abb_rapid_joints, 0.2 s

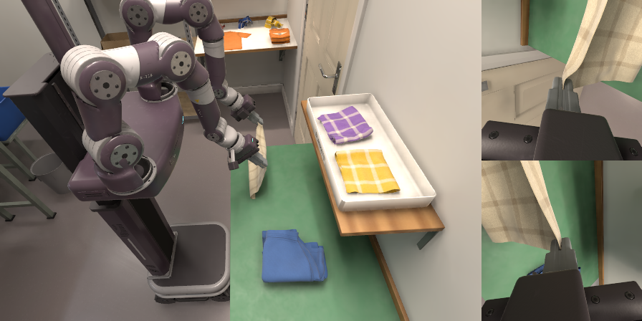R joints -42 12 75 83 52 -33 -103, 412 -2 959, 65 0 -76, 76 0 65, 2. L joints 10 7 76 98 -9 -42 -91, 413 227 959, 65 0 -76, -76 0 -65, 2. Torso joints 835. Base. Camera 371 -630 1653, -4 68 -73, 100 -2 -7
T_ROB_R: MoveAbsJ [-42.0,11.7,74.7,83.0,52.0,-33.3,-102.8], vmax, fine, tool0;
T_ROB_R: g_MoveTo 1.9;
T_ROB_L: MoveAbsJ [10.0,7.2,75.9,98.2,-9.4,-41.8,-90.5], vmax, fine, tool0;
T_ROB_L: g_MoveTo 1.9;
Set_torso [835.4];
Set_base [0.0,0.0,0.0];

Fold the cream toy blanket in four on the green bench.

T_ROB_R: MoveAbsJ [-40.2,15.4,74.3,79.2,50.3,-32.9,-102.9], vmax, fine, tool0;
T_ROB_R: g_MoveTo 1.3;
T_ROB_L: MoveAbsJ [9.4,11.1,75.5,93.8,-9.0,-41.1,-90.3], vmax, fine, tool0;
T_ROB_L: g_MoveTo 0.0;
Set_base [0.0,0.1,0.0];
